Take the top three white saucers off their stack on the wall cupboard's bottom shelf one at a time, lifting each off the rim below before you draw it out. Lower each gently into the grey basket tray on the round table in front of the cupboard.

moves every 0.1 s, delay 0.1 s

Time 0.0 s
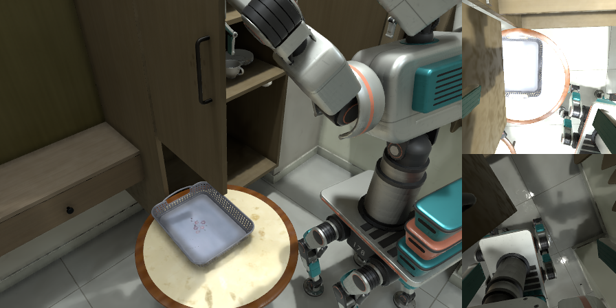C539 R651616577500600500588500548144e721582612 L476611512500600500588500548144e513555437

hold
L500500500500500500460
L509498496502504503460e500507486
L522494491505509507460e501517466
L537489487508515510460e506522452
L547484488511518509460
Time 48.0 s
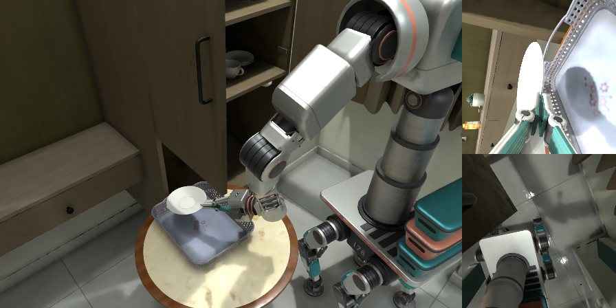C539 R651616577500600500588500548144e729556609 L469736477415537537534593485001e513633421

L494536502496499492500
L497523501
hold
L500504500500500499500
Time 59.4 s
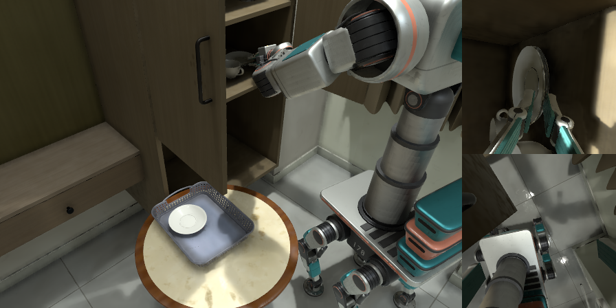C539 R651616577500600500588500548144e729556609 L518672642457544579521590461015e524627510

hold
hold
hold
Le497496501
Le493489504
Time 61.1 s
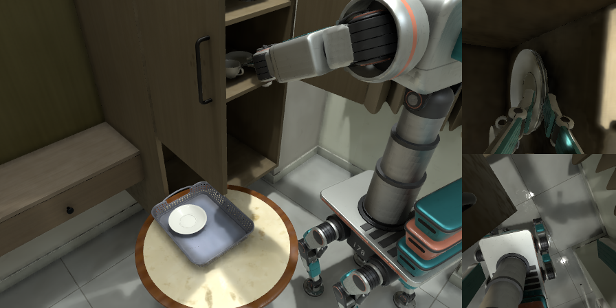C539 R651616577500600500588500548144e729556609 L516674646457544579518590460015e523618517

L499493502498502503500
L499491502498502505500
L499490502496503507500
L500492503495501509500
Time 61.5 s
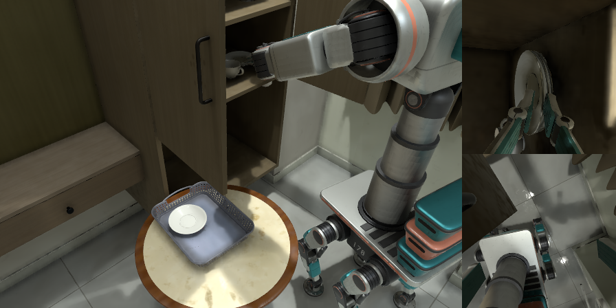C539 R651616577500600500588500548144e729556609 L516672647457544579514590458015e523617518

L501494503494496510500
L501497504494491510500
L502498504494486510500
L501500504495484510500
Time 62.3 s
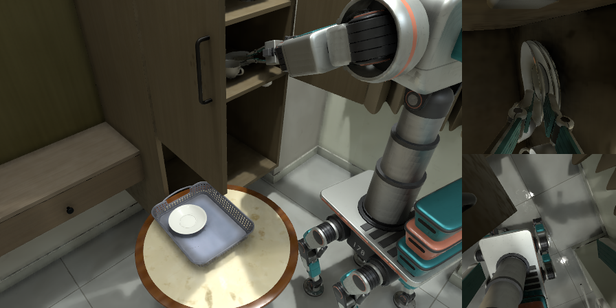C539 R651616577500600500588500548144e729556609 L516671649433542561509586450015e543616530

L499498500509487492500
L499498500508490491500
hold
hold
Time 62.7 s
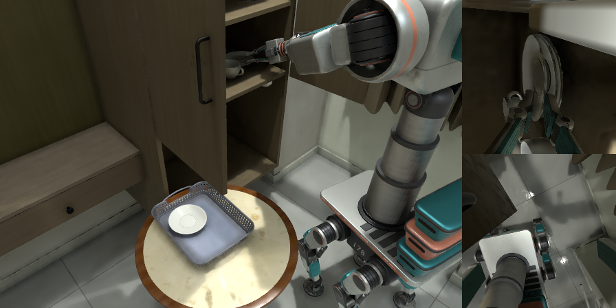C539 R651616577500600500588500548144e729556609 L516670649428543554522589460015e555614535

L500500500501499499500
hold
hold
L500500499506497497500
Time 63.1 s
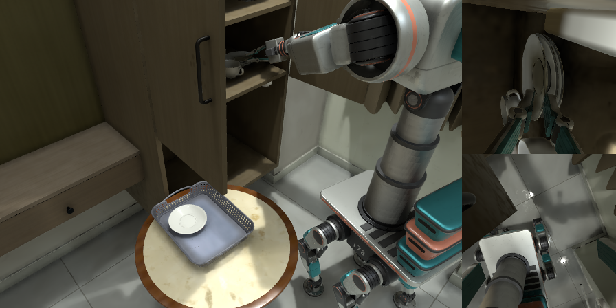C539 R651616577500600500588500548144e729556609 L516670649428543554525589461015e555613535

L500499499511493493500e499499501
L500499498516491490500
L499498499517492489500
L498499499514499489500
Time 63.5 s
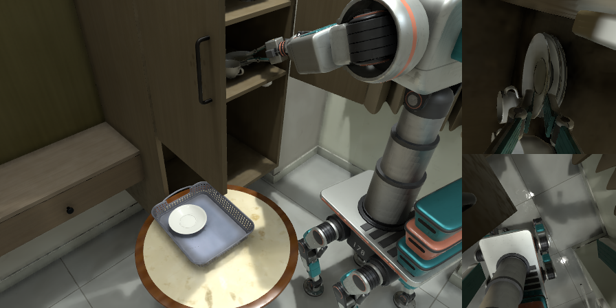C539 R651616577500600500588500548144e729556609 L516670649427542554534591474015e555613535

L497500499511506491500
L496500499509512492500
L497501499508515493500
L497501499508516493500
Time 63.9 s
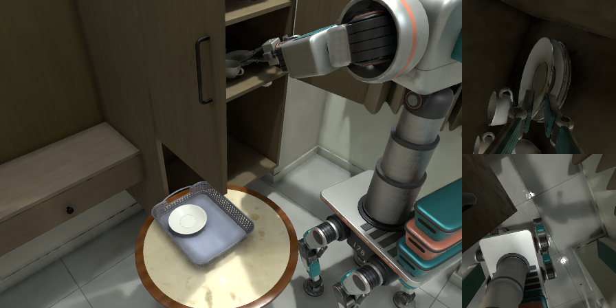C539 R651616577500600500588500548144e729556608 L515670649435542563542589483015e543616530

L497501499507517494500
L497501499506517495500e460496475
L497501499505518497500
L498500500501516502500
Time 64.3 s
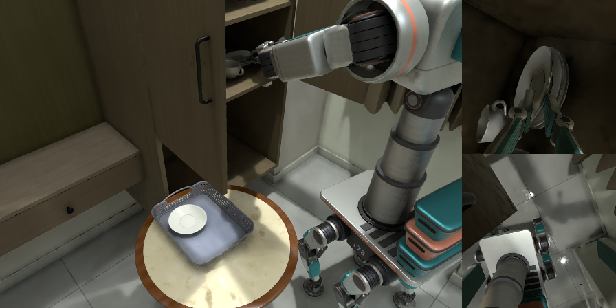C539 R651616577500600500588500548144e729556608 L514670649451541577545588482015e528617521

L499499500498513508500
L500499501495510512500
L500498501494508513500
L500499501492509512500
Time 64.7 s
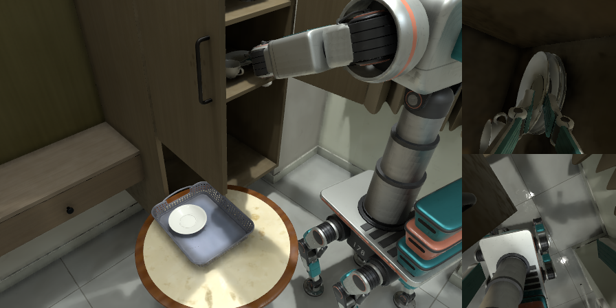C539 R651616577500600500588500548144e729556609 L514670649459539582535590474015e522615518

L500499501491509512500
L501501500490508513500
L502501501491505514500
L502501502492499513500
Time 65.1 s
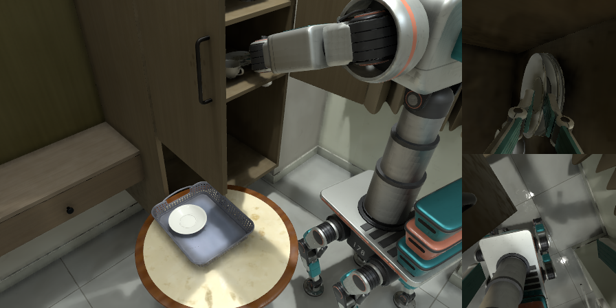C539 R651616577500600500588500548144e729556609 L514670649461541582519591463015e520612519

L502501503493491511500e525498520
L502500503494485509500
L502500503496483506500
L501500502500484500500
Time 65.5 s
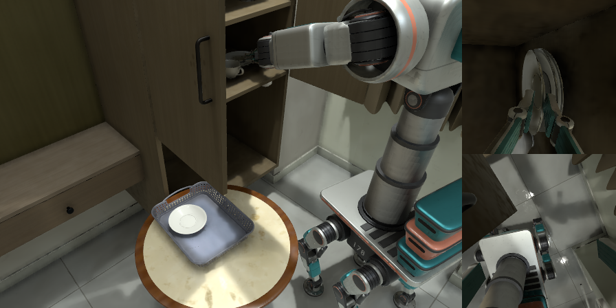C539 R651616577500600500588500548144e729556609 L514670650449542575511590457015e526611524

L500499500505486495500
L499499499508489491500
L499499499509491491500
L499499500506494493500
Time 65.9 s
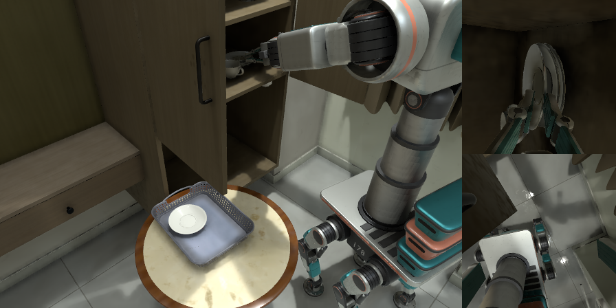C539 R651616577500600500588500548144e729556609 L514670650440542569522591464015e535613528

hold
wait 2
L500500500
hold
L500500500500500500485
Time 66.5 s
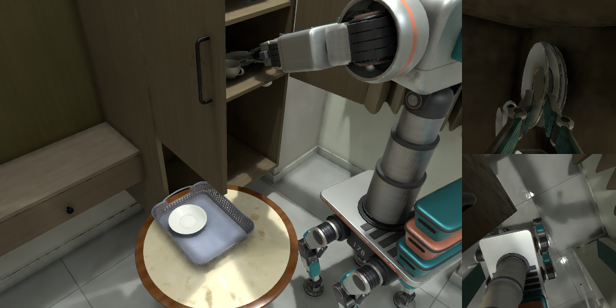C539 R651616577500600500588500548144e729556608 L514670650440542568528591468015e536613528

hold
hold
hold
hold
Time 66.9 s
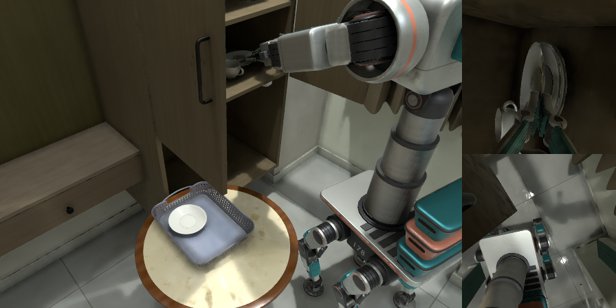C539 R651616577500600500588500548144e729556609 L514670650440542568528591468001e536613528

hold
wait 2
L500499500502500501500
L501498499503500502500
L501498499505500504500
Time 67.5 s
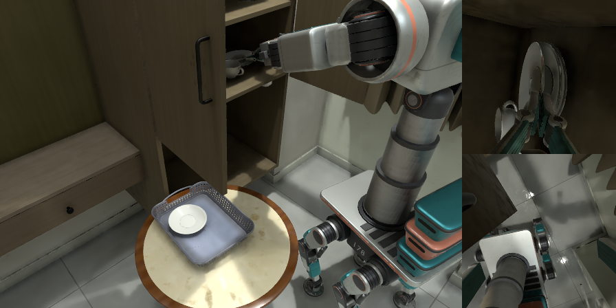C539 R651616577500600500588500548144e729556609 L514670650440542568528591468001e536613528

L501497498506500506500
L502495498508500507500
L502492498509500508500
L503488498509500508500
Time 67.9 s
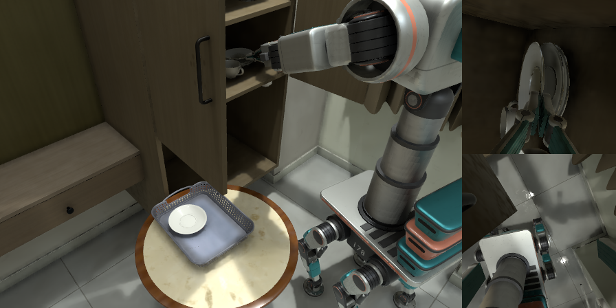C539 R651616577500600500588500548144e729556609 L514669650438535570523594473001e537615528

L503483497508500507500
L503482497506500505500
L501487498
hold
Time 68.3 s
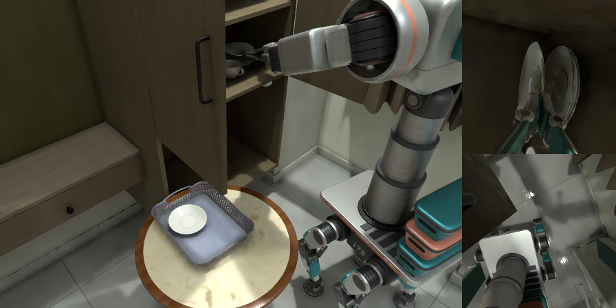C539 R651616577500600500588500548144e729556609 L515665649436524573516597482001e536617526

hold
hold
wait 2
L500499500
hold
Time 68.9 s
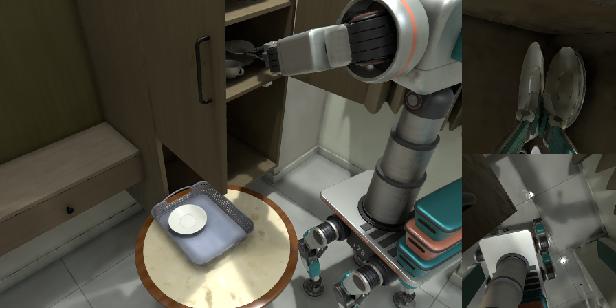C539 R651616577500600500588500548144e729556609 L515663649436523573515597483001e535617526

L500499500501500501500
L500499500
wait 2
L502489499499499500500e495492501
L503479496499499499500
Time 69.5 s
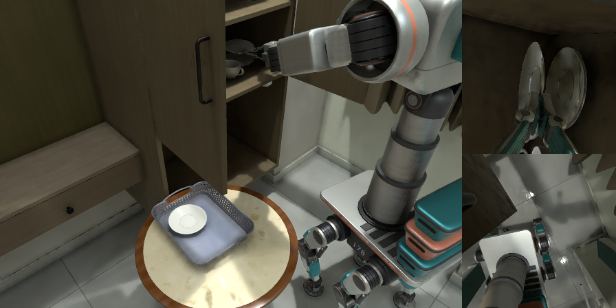C539 R651616577500600500588500548144e729556609 L515663649435522573515597483001e535617526

L507470486497502498500
L510469474497507497500
L515473459497512498500
L520479447499516499500e438494449
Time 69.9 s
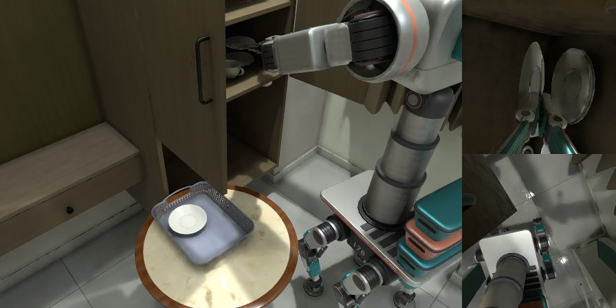C539 R651616577500600500588500548144e729556609 L517656645437526573517596480001e527614523

L526488439501517501500e445498445
L531497435503516502500e455503445
L535504436505514503500e469510450
L537510437506511503500e480516456
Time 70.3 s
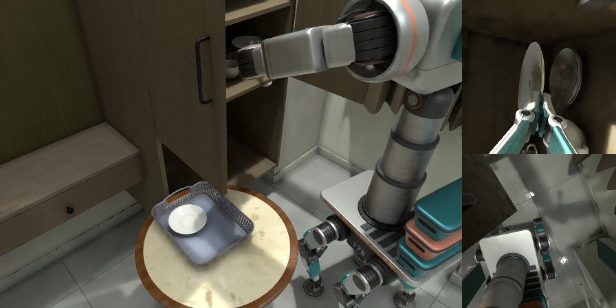C539 R651616577500600500588500548144e729556608 L525651627451527583514596477001e509612506

L539514439506508503500
L539519441
L538523442503500501500e508535471
L537527443502496501500e517540476
